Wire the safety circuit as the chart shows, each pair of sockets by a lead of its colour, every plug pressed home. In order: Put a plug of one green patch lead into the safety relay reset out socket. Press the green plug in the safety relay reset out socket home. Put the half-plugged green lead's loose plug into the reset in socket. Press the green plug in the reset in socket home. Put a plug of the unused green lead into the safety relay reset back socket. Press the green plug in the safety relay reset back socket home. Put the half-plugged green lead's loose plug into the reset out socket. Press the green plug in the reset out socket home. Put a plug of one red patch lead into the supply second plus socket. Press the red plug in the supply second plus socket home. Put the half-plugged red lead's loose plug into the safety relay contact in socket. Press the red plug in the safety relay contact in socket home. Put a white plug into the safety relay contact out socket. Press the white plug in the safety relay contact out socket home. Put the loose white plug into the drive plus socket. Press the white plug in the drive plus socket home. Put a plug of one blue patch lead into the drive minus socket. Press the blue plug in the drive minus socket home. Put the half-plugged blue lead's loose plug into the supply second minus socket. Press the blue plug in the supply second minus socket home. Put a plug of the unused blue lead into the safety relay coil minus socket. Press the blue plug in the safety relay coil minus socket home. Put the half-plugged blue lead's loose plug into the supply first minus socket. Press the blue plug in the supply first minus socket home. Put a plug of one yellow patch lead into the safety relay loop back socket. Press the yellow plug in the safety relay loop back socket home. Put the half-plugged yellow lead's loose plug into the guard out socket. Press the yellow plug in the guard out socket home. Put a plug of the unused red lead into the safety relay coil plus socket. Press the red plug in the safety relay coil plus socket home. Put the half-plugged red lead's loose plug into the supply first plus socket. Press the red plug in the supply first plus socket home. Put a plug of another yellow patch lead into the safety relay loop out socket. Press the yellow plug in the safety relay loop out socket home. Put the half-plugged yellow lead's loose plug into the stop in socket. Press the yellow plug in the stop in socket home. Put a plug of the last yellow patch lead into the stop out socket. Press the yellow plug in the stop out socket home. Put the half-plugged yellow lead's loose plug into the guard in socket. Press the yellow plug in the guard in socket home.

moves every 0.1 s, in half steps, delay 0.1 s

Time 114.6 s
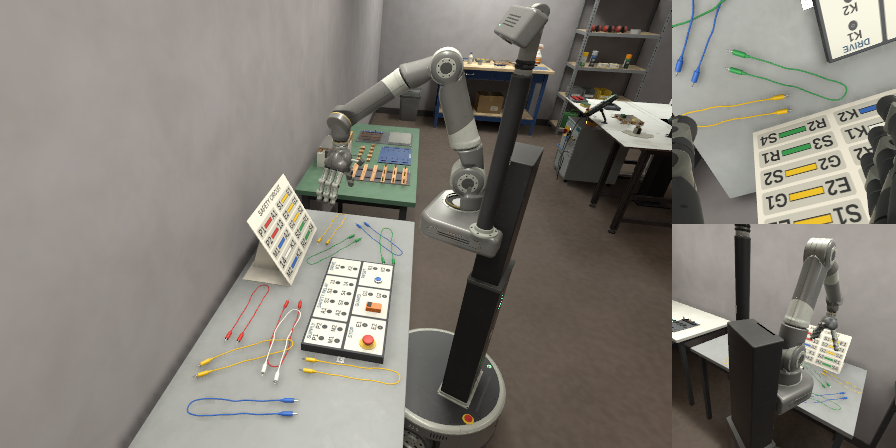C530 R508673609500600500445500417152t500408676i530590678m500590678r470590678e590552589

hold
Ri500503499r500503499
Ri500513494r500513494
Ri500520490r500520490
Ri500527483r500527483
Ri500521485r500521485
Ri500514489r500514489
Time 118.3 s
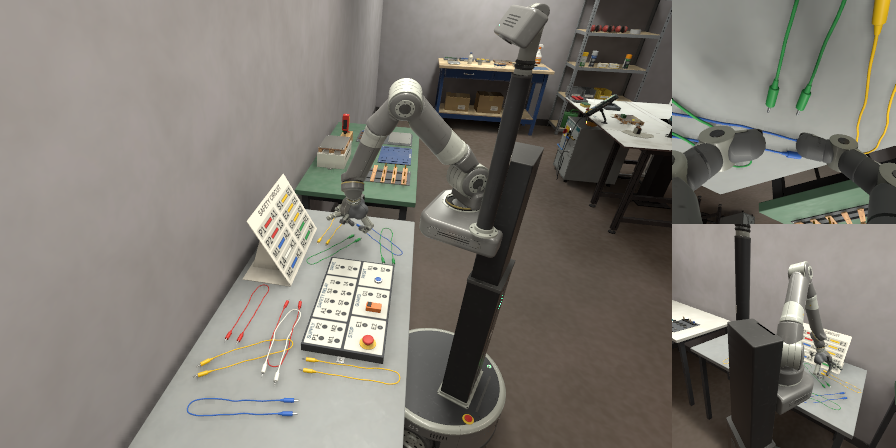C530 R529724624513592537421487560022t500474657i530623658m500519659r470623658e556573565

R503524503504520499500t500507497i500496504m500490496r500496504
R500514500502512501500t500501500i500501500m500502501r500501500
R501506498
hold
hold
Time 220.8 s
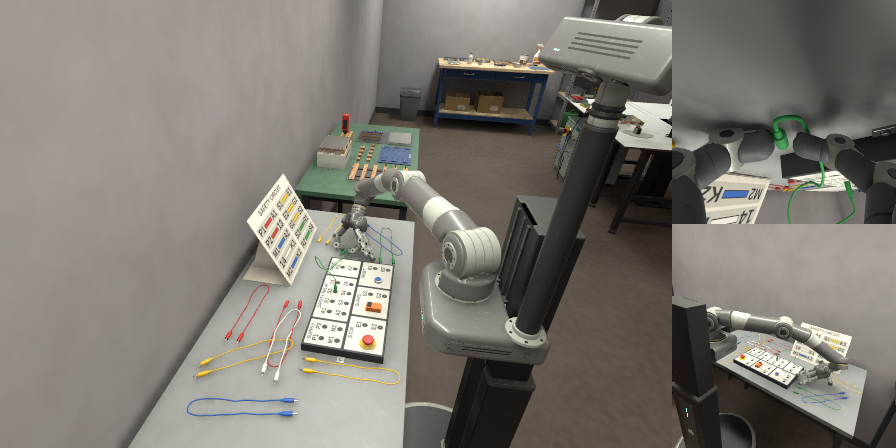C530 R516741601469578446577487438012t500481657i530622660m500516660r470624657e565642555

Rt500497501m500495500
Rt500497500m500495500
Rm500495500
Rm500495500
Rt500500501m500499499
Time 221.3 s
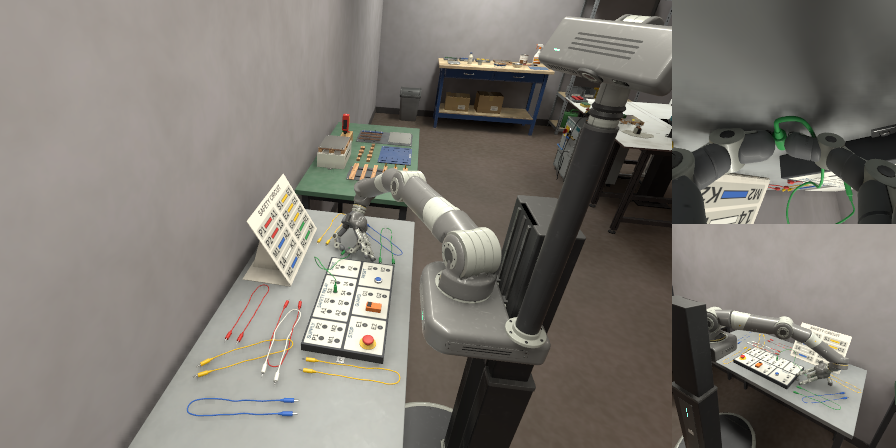C530 R517741601469578446577487438007t500480657i530622660m500510661r470624657e565642555

Rt500508497i500501499m500488492r500497503
Rt500509497i500499501m500487492r500493506
R501502498t500509496i500497502m500487492
R501496498t500510496i500497502m500486492
R501488498i500498502m500485491r500495503
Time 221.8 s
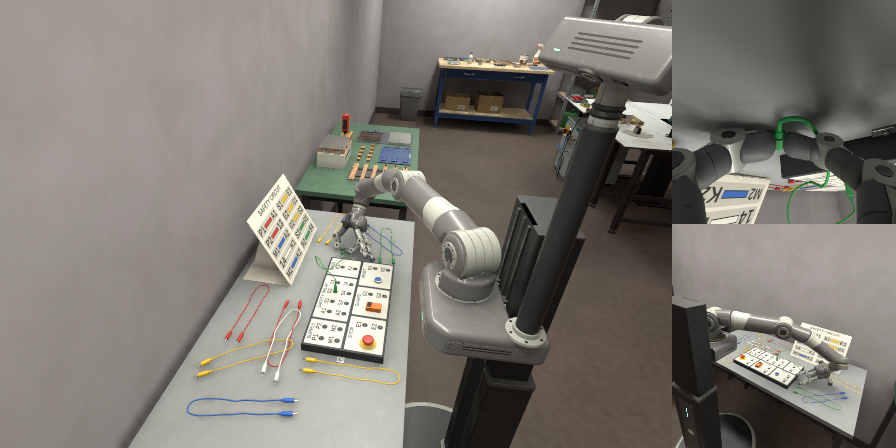C530 R517741601470578445577487438005t500481657i530618662m500509660r470618663e565641555

R501474498t500511495i500494505m500484490r500494504
R501462498t500511494i500492506m500482489r500492505
R500456500t500512494r500492505
R500458500i500495503m500481488r500492505
R501476498i500494504r500492505
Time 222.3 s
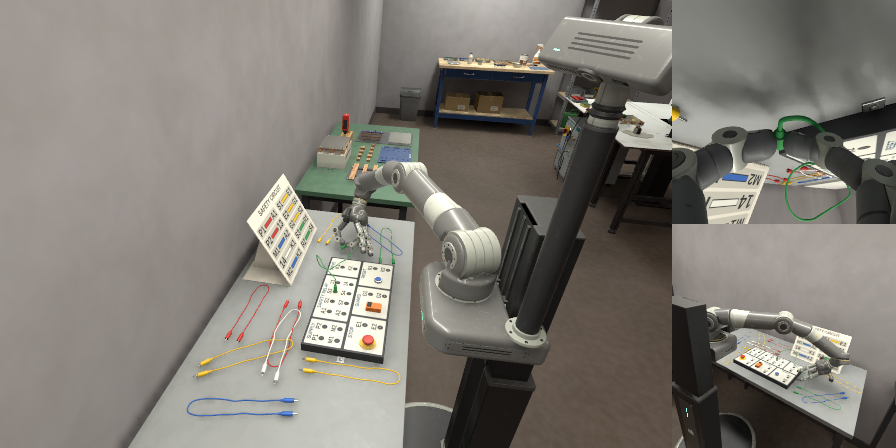C530 R517732601470578446577487438004t500482658i530610668m500510661r470608669e565634555

R500492500i500493504r500492504
R500500500i500493504r500492504
Rr500493504
Ri500509494r500508496
Ri500521485r500520487
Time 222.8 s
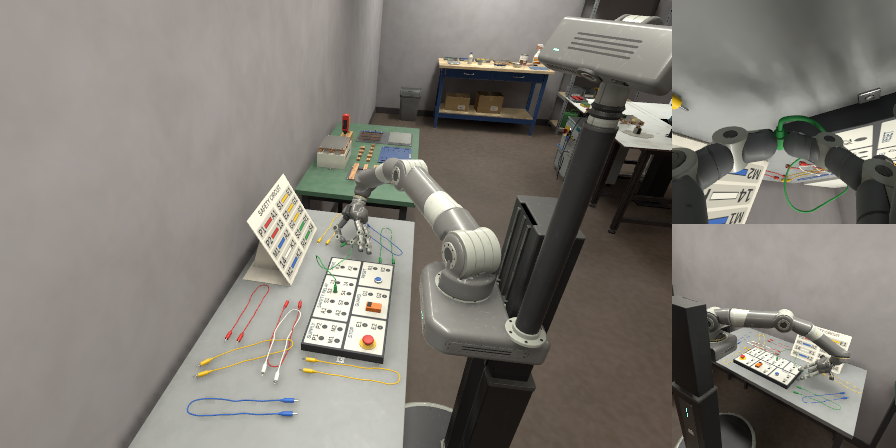C530 R517730601470578445577486438004t500482658i530603673m500510661r470598675e565632554

Ri500520485r500521486
Ri500514488r500518487
hold
Rr500507494
hold
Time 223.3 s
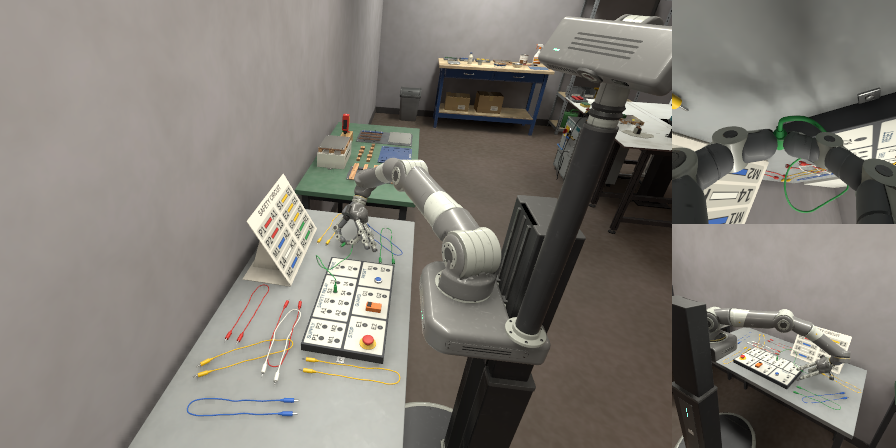C530 R517730601470578445577486438004t500482658i530625656m500510661r470624658e565632554

hold
hold
hold
R501490498506510496500
R501480496511520491500e499414485
R503470492515524486500e498398476
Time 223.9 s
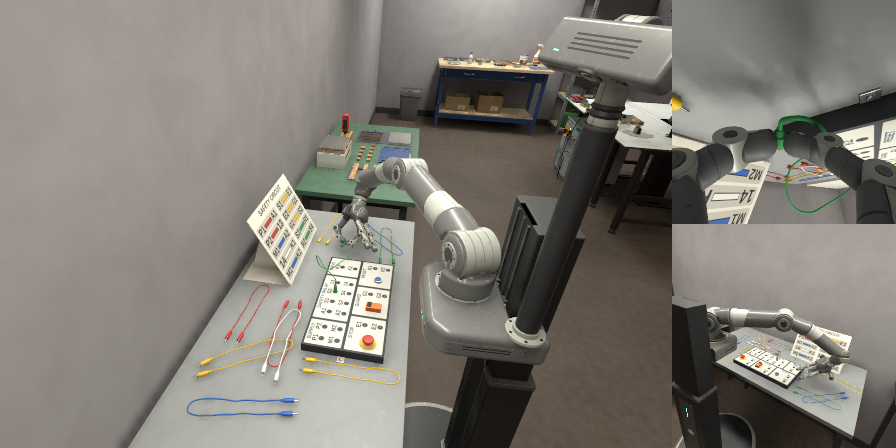C530 R517730601469579448575486435004t500482658i530626655m500510661r470626655e565628554

R505472491516528484500e491398465
R506472489516528484500
R509474486515528482500
R510474484515528480500
R510476484513530479500
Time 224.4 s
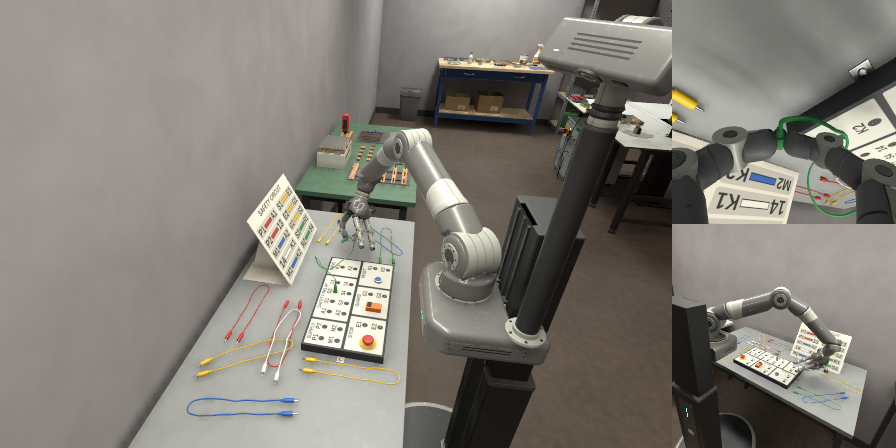C530 R518722599470590468553488416004t500482658i530626655m500510661r470626655e562601544

R510480482511530480500
R511482480509528480500
R511482480508528477500
R511484480506528477500
R511488480506528477500
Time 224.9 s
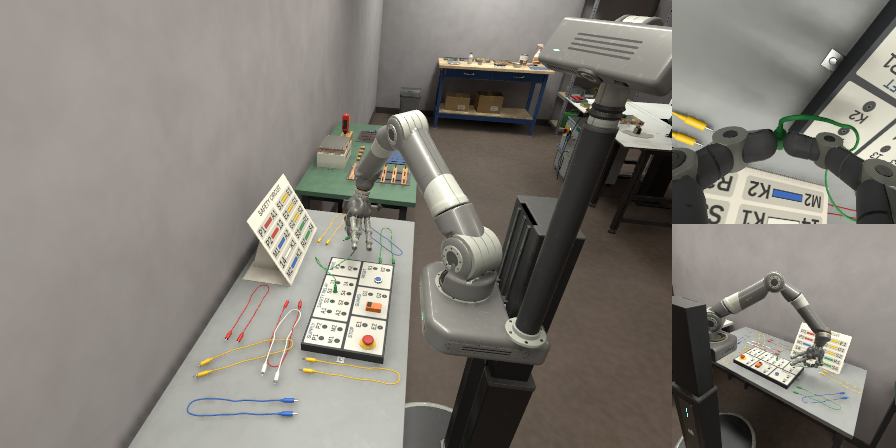C530 R522717594482597485524490404004t500482658i530626655m500510661r470626655e553586531

R513488481505528479500e466482463
R513490479503528478500e467488466
R514492477499530477500e462496468
R511492479499530477500e461502472
R513494481499528477500
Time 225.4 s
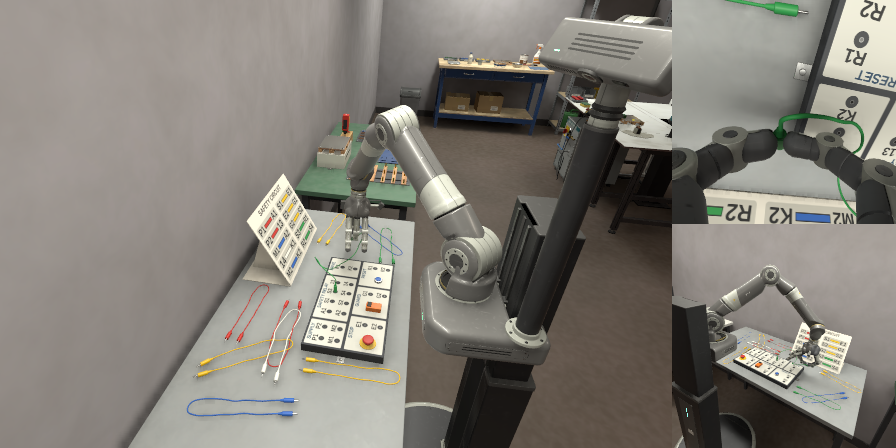C530 R526714589499600492494492401004t500482658i530626655m500510661r470626655e543582521

R515494480498528476500
R513496479495528477500
R513498481493530477500
R515498482493530477500
R515498482492528478500
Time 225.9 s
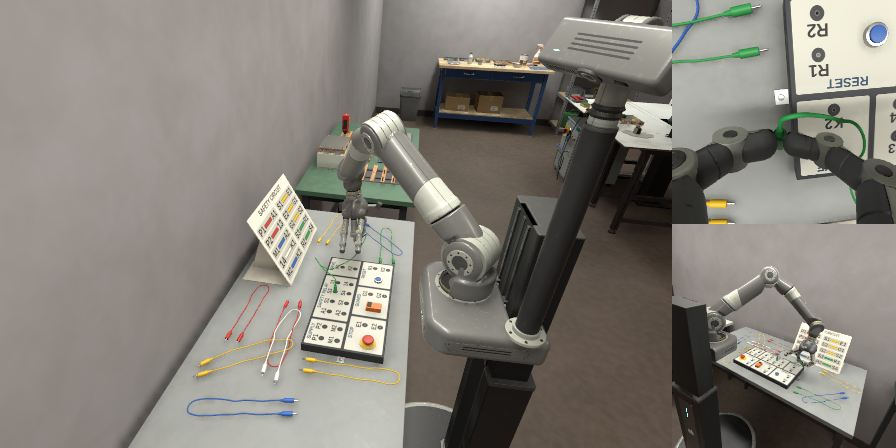C530 R530712583518597486465493407004t500482658i530626655m500510661r470626655e533585516

R515498482490528480500
R515500482490530480500
R515502482489530482500
R515502482487530483500e501530528
R516504482485530482500
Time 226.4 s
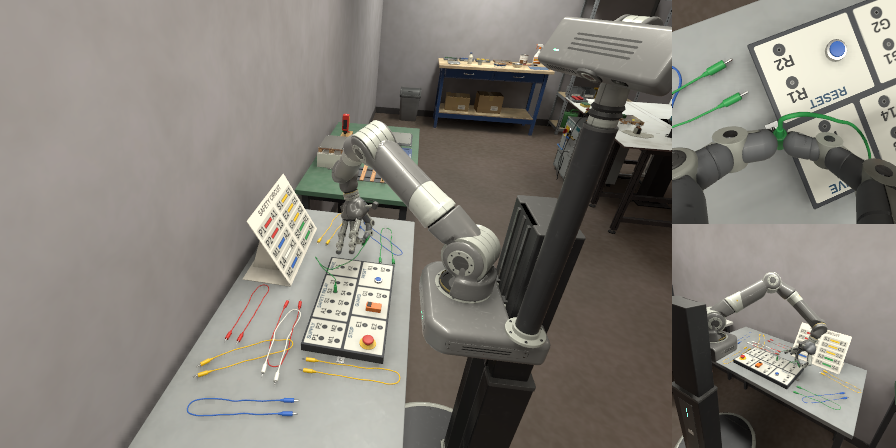C530 R534712577531591471438496421004t500482658i530626655m500510661r470626655e528593518

R518504483485530482500
R516506482484530484500
R516506482484530486500
R518508483481530487500
R518508483481530487500
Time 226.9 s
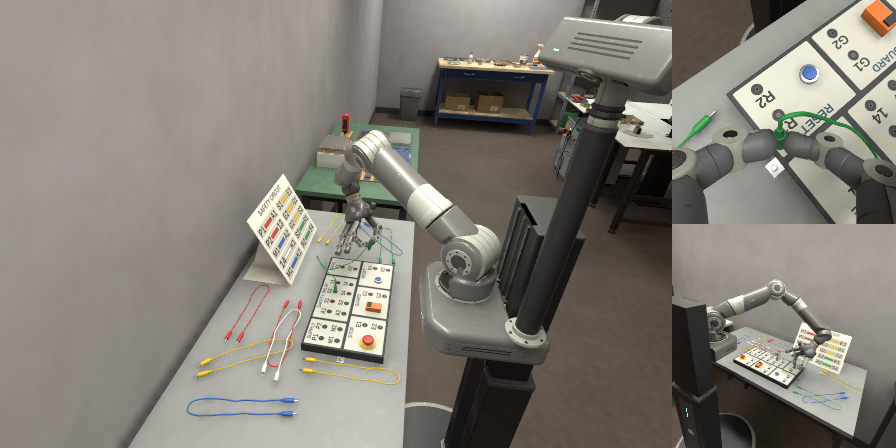C530 R539713571532579447416498446004t500482658i530626655m500510661r470626655e531604529

R516510482480530489500
R516514484480530491500
R515518486480530491500
R512520489481528494500
R509522492483524494500
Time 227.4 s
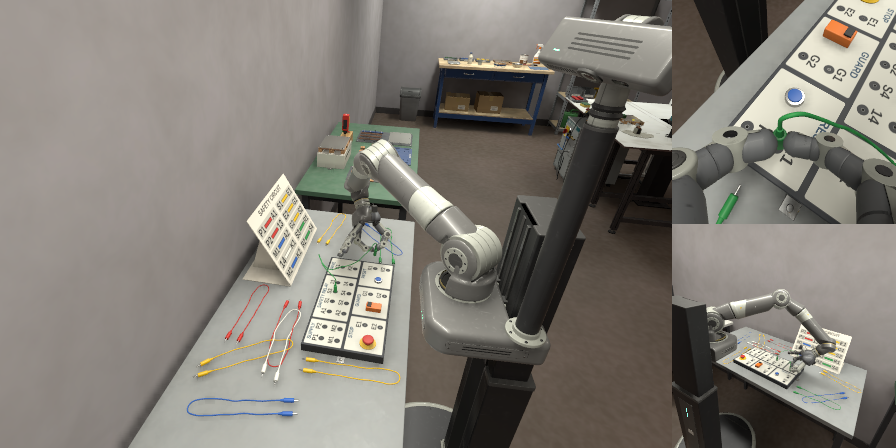C530 R543716567523565428405499469004t500482658i530626655m500510661r470626655e537613538

R506532496489516496500
R503538499
R498524499
hold
R502500501
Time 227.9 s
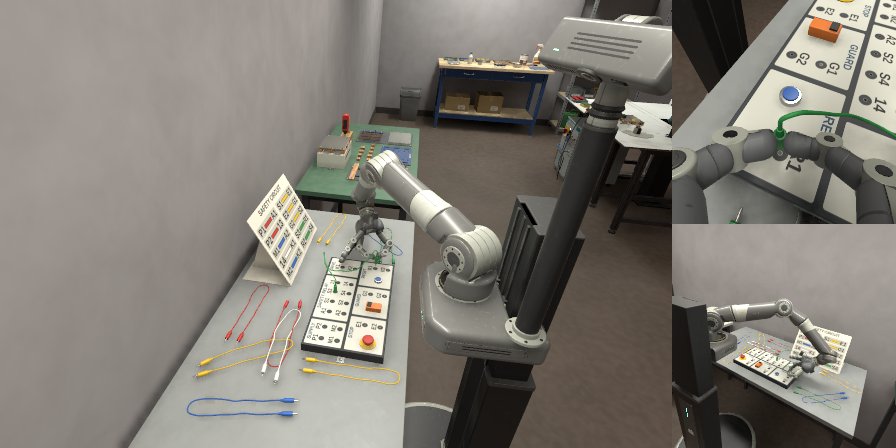C530 R544723566515558420402500481004t500482658i530626655m500510661r470626655e542623544

hold
R500500500
hold
hold
hold
R500504500
